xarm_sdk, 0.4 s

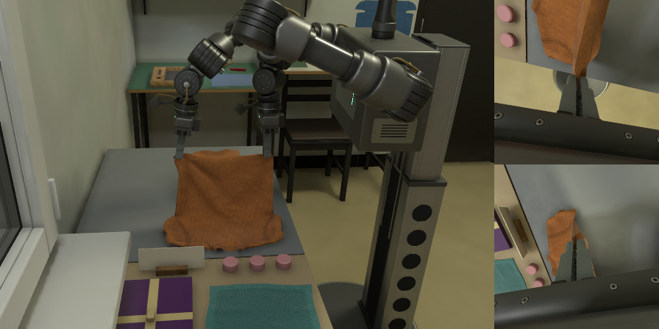R 612 86 226, 15 7 -99, 4 -100 -7, 3. L 365 77 227, 0 9 -100, 4 -100 -9, 4. Base. Camera 510 1288 770, -7 -90 -43, -100 6 3
right.set_servo_cartesian([611.8, 85.8, 226.4, -176.2, -8.8, 1.5])
right.set_gripper_position(25)
left.set_servo_cartesian([364.6, 77.1, 227.0, -175.0, 0.0, 2.0])
left.set_gripper_position(32)
base.move(0.0, 0.0, 0.0)

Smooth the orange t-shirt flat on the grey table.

right.set_servo_cartesian([609.8, 101.4, 227.1, -176.3, -8.9, 2.9])
right.set_gripper_position(1)
left.set_servo_cartesian([362.0, 86.4, 227.3, -175.0, 0.1, 3.4])
left.set_gripper_position(48)
base.move(0.0, 0.0, -0.6)
